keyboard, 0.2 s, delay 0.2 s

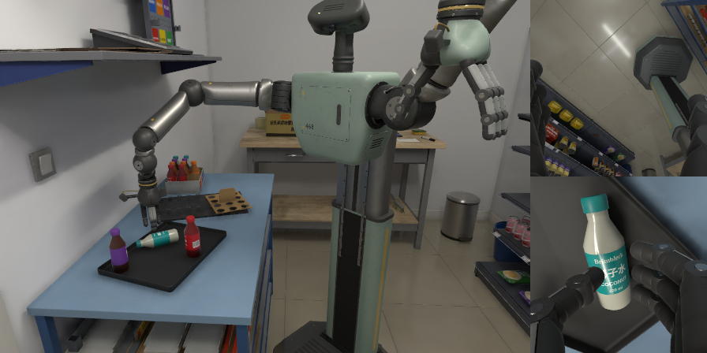R -409 546 1098, -2 100 5, -41 -5 91, 24, tips 0 -22 145, 23 19 147, 0 20 147, -23 19 147. L 283 94 542, 0 100 0, -65 0 76, 126, tips 0 76 145, 23 -74 147, 0 -74 147, -23 -74 147. Base. Camera 636, 0 32 95, 100 1 0

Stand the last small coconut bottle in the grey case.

R> x14 thumb 0 3 0 index 0 -1 0 middle 0 -1 0 ring 0 -3 0
